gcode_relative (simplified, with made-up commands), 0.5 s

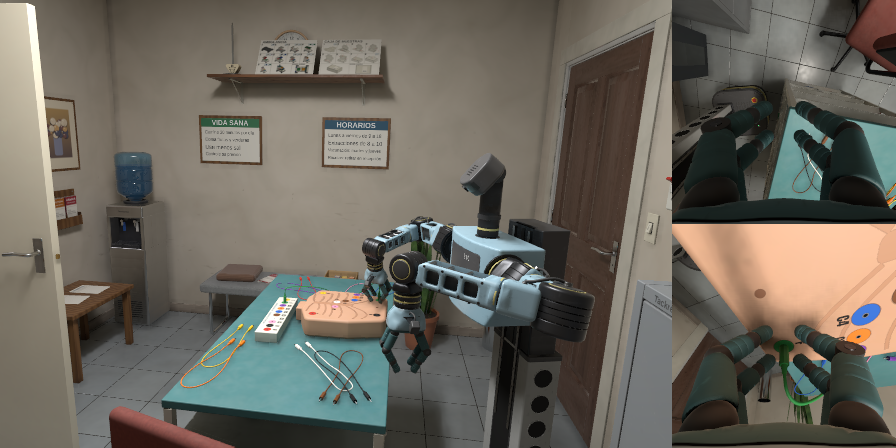R 284 -384 96, -16 -26 -95, 83 -56 1, 22, tips 18 -19 131, 19 19 131, -19 18 130, -19 -18 130. L 380 314 203, 2 7 -100, 100 -8 1, 23, tips 19 19 131, 19 -20 131, -19 -20 131, -19 19 131. Base. Camera 650 1183 693, -12 -97 -19, -99 12 2

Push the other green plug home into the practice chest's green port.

T1 G91 G1 X4.5 Y9.2 Z31.7 A1.2 B1.3 C5.8 S0.0
T1 M100 (thumb) 0.0 12.3 -4.7
T1 M100 (index) 0.0 -19.8 -7.7
T1 M100 (middle) 0.0 -23.5 -7.7
T1 M100 (ring) 0.0 24.0 -7.7
T2 G91 G1 X56.4 Y-36.1 Z-36.0 A-3.3 B-11.8 C-30.9 S23.0
